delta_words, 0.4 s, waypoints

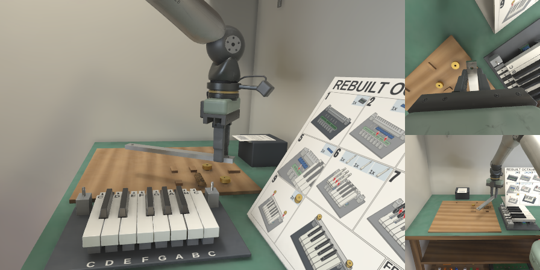R 46 167 601, 1 100 0, -35 0 -94, 22. Base. Camera 262, 1 21 98, 100 -4 0

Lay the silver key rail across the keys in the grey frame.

R left 30 down 4 near 62 ccw 31 tipleft 1 close 21
